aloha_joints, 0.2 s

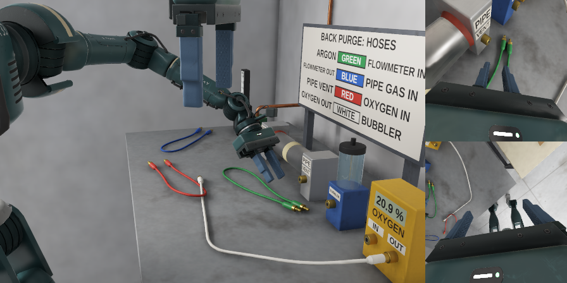R joints 118 8 -96 69 -63 98 -119, 483 -2 1201, 0 0 -100, 0 -100 0, 110. L joints 72 81 -101 81 -38 32 -72, 497 470 899, 58 -40 -71, -57 -82 0, 28. Torso joints 438. Base. Camera 630 -464 1288, -28 91 -31, 95 30 0
[1.260, 1.415, -1.760, 1.411, -0.670, 0.565, -1.249, 0.25, 2.064, 0.138, -1.678, 1.196, -1.102, 1.715, -2.076, 1.00, 0.438, 0.000, 0.000, 0.000]

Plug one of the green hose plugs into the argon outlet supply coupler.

[1.258, 1.403, -1.761, 1.407, -0.673, 0.558, -1.243, 0.25, 2.063, 0.138, -1.678, 1.195, -1.102, 1.715, -2.077, 1.00, 0.438, 0.000, 0.000, 0.000]
